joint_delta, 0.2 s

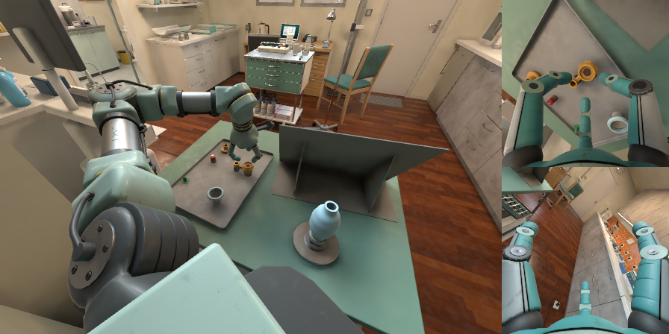R joints -2 126 -82 117 36 103 46, 295 -500 235, 90 43 -7, 42 -83 37, 142, tips 0 -82 147, 71 41 147, -71 41 147. L joints 122 82 -124 116 -131 97 -77, 416 491 112, 22 16 -96, 17 -98 -12, 48, tips 0 32 147, 28 -16 146, -28 -16 146. Torso joints 305. Base. Head 50 42. Camera 77 64 546, 48 57 -67, 77 -64 0

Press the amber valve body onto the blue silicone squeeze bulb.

R499500501500501499500500 L464466496411593472447500t500499500i499500500m501501500 E500500
